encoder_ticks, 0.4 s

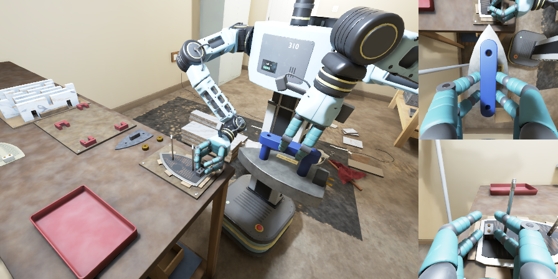R joints 85 6 -137 104 -8 -86 -136, 509 12 44, 95 21 -23, 22 -98 0, 20, tips 19 -18 131, 19 18 131, -19 18 131, -19 -18 131. L joints 94 60 -76 101 -79 98 -126, 478 254 242, 4 -17 -99, -98 -20 0, 18, tips 19 17 130, 19 -17 130, -19 -17 130, -19 17 130. Torso joints 698. Base. Camera 862 370 491, -60 -57 -57, -71 70 5
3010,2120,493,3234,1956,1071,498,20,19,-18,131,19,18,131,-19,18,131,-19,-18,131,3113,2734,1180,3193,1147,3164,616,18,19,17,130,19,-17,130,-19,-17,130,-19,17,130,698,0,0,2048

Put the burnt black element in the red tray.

2991,2135,512,3219,1937,1088,479,20,19,-18,131,19,18,131,-19,18,131,-19,-18,131,3113,2734,1180,3193,1147,3164,616,3,19,-16,112,19,31,83,-19,31,81,-19,-31,86,698,0,0,2048
